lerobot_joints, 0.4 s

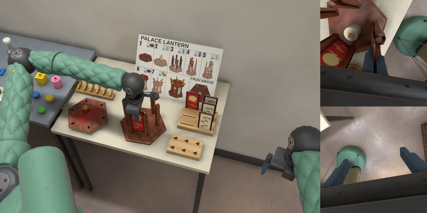R joints 15 113 6 118 119 -97 28, 510 -537 340, 0 0 -100, 0 -100 0, 110. L joints 102 40 -90 123 102 -92 11, 603 73 159, 0 1 -100, -95 -32 0, 3. Torso joints 467. Base. Camera -48 -439 1236, 54 33 -78, 50 -87 -2
{"right_j1.pos": 14.6, "right_j2.pos": 112.6, "right_j3.pos": 6.0, "right_j4.pos": 118.2, "right_j5.pos": 119.5, "right_j6.pos": -97.1, "right_j7.pos": 28.4, "right_grip.pos": 100, "left_j1.pos": 102.2, "left_j2.pos": 40.3, "left_j3.pos": -89.8, "left_j4.pos": 122.8, "left_j5.pos": 101.8, "left_j6.pos": -92.1, "left_j7.pos": 11.1, "left_grip.pos": 3, "t1.pos": 466.9, "forward.pos": 0.0, "left.pos": 0.0, "turn_left.pos": 0.0}

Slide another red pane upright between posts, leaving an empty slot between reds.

{"right_j1.pos": 14.6, "right_j2.pos": 112.6, "right_j3.pos": 6.0, "right_j4.pos": 118.2, "right_j5.pos": 119.5, "right_j6.pos": -97.1, "right_j7.pos": 28.4, "right_grip.pos": 100, "left_j1.pos": 100.5, "left_j2.pos": 40.5, "left_j3.pos": -90.7, "left_j4.pos": 123.4, "left_j5.pos": 99.6, "left_j6.pos": -91.0, "left_j7.pos": 11.3, "left_grip.pos": 0, "t1.pos": 467.0, "forward.pos": 0.0, "left.pos": 0.0, "turn_left.pos": 0.0}
